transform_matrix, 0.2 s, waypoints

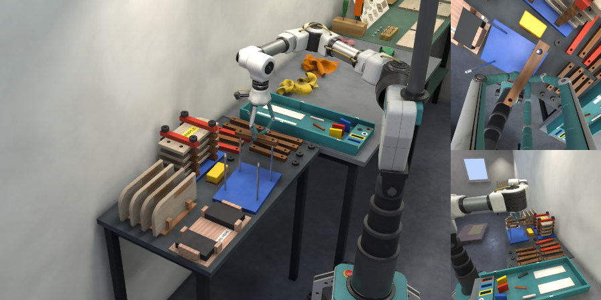R 506 -97 208, 1 4 -100, -25 -97 -4, 16, tips 0 -22 199, 6 9 196, -5 9 196. Base. Camera 230 1751 1437, 17 -80 -57, -98 -21 0
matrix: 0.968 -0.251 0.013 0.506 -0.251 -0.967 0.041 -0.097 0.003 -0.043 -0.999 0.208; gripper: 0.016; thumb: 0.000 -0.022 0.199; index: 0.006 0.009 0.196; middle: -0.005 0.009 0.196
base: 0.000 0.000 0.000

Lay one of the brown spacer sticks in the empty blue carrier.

matrix: 0.968 -0.252 0.014 0.505 -0.252 -0.967 0.042 -0.097 0.003 -0.045 -0.999 0.188; gripper: 0.002; thumb: 0.000 -0.003 0.193; index: -0.005 -0.003 0.190; middle: 0.005 -0.003 0.190
